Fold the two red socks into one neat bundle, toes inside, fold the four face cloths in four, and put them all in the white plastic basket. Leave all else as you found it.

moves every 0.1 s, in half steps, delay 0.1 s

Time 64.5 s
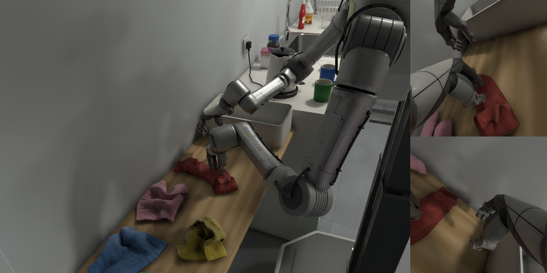C533 R496681536501600500405501532059t512513634i525588636m506589635r489589632e593629579 L502691493500600499527499404020t516468634i525431635m506431635r489431631e555641396

L503468499
L503462495
L504466493
L503472490
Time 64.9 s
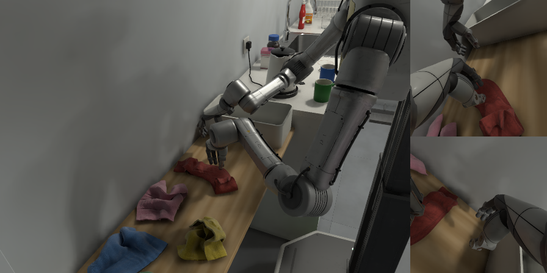C533 R496681536501600500405501532059t512513634i525588636m506589635r489589632e593629579 L502685493500600500527500404020t516468634i525431635m506431635r489431631e553640394

L503480490
L502484488
L501486485
L501486482500498500500
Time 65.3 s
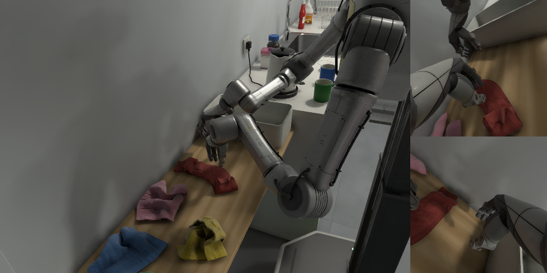C533 R496681536501600500405501532059t512513634i525588636m506589635r489589632e593629579 L502681490500600500527500404020t516468634i525431635m506431635r489431631e553639392

L501486482
L500486479500498500500e504498489
L497488476500498500500
L497488473500498500500
